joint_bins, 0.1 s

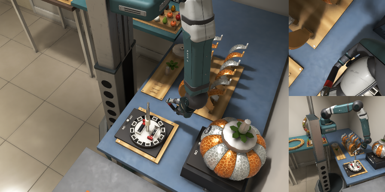R joints 46 70 94 38 -36, 292 -248 103, -78 29 -55, 59 6 -80, 29, tips 15 16 124, 15 77 126, 6 45 63. Torso joints 935. Base. Camera 419 -864 978, -23 56 -79, 92 38 0

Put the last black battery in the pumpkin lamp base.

131 128 120 137 94 39 128 128 128 128 128 128 128 128 128 128 128 128 128
